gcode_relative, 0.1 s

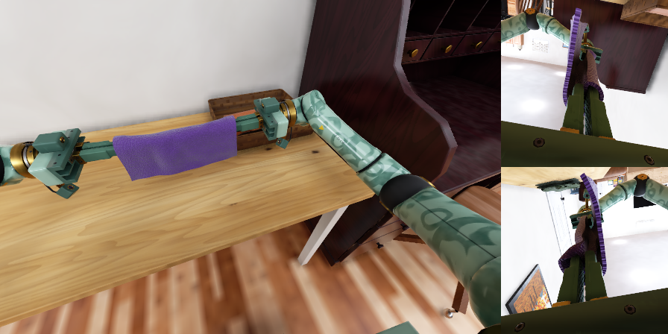R 577 -70 998, -6 100 -5, -99 -7 -8, 4. L 556 174 996, 6 -100 -5, 100 6 7, 4. Base. Head -14 46. Camera 206 -20 1239, 68 -17 -72, -25 -97 0

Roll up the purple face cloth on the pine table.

T1 G91 G1 X0.9 Y0.0 Z-0.1 A-0.6 B5.7 C0.2 S0.0
T2 G91 G1 X0.3 Y0.2 Z-0.8 A-0.4 B6.2 C-0.2 S0.0
